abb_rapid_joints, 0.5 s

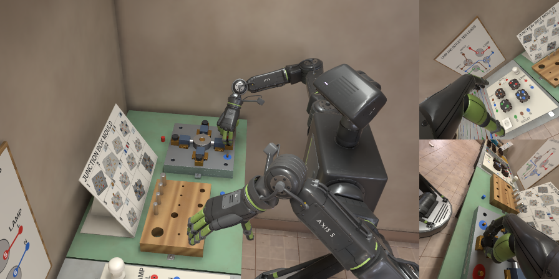R joints 92 92 -107 103 -57 60 106, 349 -396 87, 0 1 -100, 33 94 1, 19, tips 8 29 124, 24 61 125, 6 65 125, -10 43 56, -22 42 51. L joints 13 114 30 103 112 -89 24, 351 388 471, 0 0 -100, -100 0 0, 96, tips 15 12 123, 21 -106 124, 4 -106 125, -13 -107 122, -28 -104 102. Torso joints 424. Base. Camera 349 936 1173, 5 -77 -63, -100 -9 3
T_ROB_R: MoveAbsJ [91.9,92.1,-107.0,103.2,-56.6,59.8,106.2], vmax, fine, tool0;
T_ROB_R: g_MoveTo 18.5;
T_ROB_R: Set_thumb [7.8,29.5,123.7];
T_ROB_R: Set_index [24.5,61.5,124.9];
T_ROB_R: Set_middle [5.6,64.5,125.3];
T_ROB_R: Set_ring [-10.5,43.2,55.6];
T_ROB_R: Set_little [-21.9,42.1,50.7];
T_ROB_L: MoveAbsJ [12.6,113.9,29.9,103.0,111.9,-88.5,23.8], vmax, fine, tool0;
T_ROB_L: g_MoveTo 96.0;
T_ROB_L: Set_thumb [15.0,12.0,123.1];
T_ROB_L: Set_index [21.1,-105.7,124.2];
T_ROB_L: Set_middle [4.0,-106.2,125.3];
T_ROB_L: Set_ring [-12.6,-106.9,121.5];
T_ROB_L: Set_little [-28.2,-104.4,102.2];
Set_torso [424.4];
Set_base [0.0,0.0,0.0];

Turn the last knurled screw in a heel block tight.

T_ROB_R: MoveAbsJ [91.6,89.7,-106.5,100.4,-55.0,64.2,99.8], vmax, fine, tool0;
T_ROB_R: g_MoveTo 41.3;
T_ROB_R: Set_thumb [13.5,19.2,123.8];
T_ROB_R: Set_index [23.6,73.8,125.0];
T_ROB_R: Set_middle [5.8,77.8,124.6];
T_ROB_R: Set_ring [-10.5,41.2,61.6];
T_ROB_R: Set_little [-21.9,41.0,53.7];
